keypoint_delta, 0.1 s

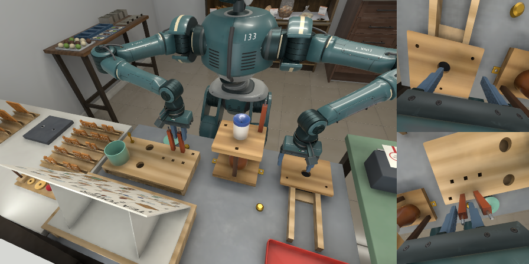R -114 559 564, 0 100 0, -94 0 34, 27. L 304 625 449, 0 100 0, -94 0 34, 87. Base. Camera 1418, -5 69 72, 100 7 0

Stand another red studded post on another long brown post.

R500500500481500507519500493 L500500500500500500500500500 B500500500
